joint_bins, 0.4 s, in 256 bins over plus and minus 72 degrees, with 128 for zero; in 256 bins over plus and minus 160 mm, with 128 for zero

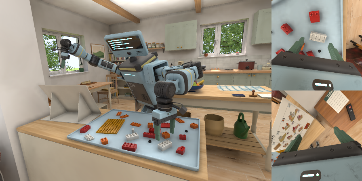R joints 143 31 -80 49 -95 108 -157, 644 -341 387, 25 -3 -97, -9 -100 1, 110. L joints 16 98 0 84 -81 79 -97, 402 643 72, 0 0 -100, 100 -1 0, 82. Torso joints 394. Base. Camera 839 1057 407, -56 -81 -21, -82 58 -5

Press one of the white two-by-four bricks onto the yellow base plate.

128 128 128 128 128 128 128 255 112 130 136 125 131 120 126 190 128 128 128 128
